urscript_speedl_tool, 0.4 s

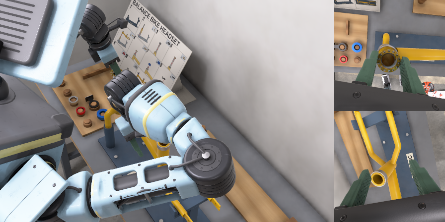R -22 941 764, 32 95 -6, -85 26 -46, 65. L -138 924 1049, 29 95 13, 41 0 -91, 37. Base. Camera 1276, 2 73 69, 100 -2 0

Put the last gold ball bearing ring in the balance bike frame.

speedl(in_tool([0.000, 0.000, 0.000, 0.00, 0.00, 0.00]), a=5) # right
rq_move(105) # right
speedl(in_tool([-0.023, 0.001, 0.071, 0.00, 0.00, 0.00]), a=5) # left
rq_move(255) # left
set_base([0.000, 0.000, 0.000])
